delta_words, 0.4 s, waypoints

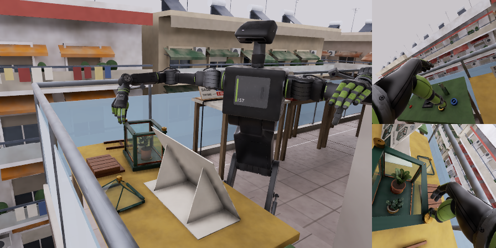R -319 397 1341, 0 100 0, -5 0 -100, 26, tips 13 32 122, 23 73 125, 6 73 125, -10 40 66, -22 39 59. L 418 168 704, -52 79 -34, 49 60 63, 96, tips 15 12 123, 21 -106 124, 4 -106 125, -13 -107 122, -28 -104 102. Base. Camera 609, 1 29 96, 100 -3 0

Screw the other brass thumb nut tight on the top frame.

R right 16 down 2 away 22 tipaway 0 open 20t503479503i500501500m500500500r500500500l501500500 L right 2 away 2 tipaway 0i500500500m500500500 B500500499
